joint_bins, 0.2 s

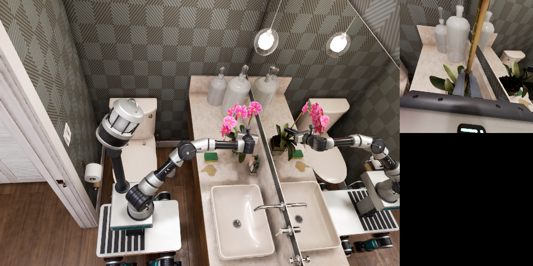R joints -40 55 -54 55 98 73 92, 702 406 321, 28 79 -54, 95 -30 6, 9. Torso joints 209. Camera 96 -607 1745, 17 57 -81, 99 -11 13

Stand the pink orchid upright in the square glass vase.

127 130 132 135 129 124 120 0 128
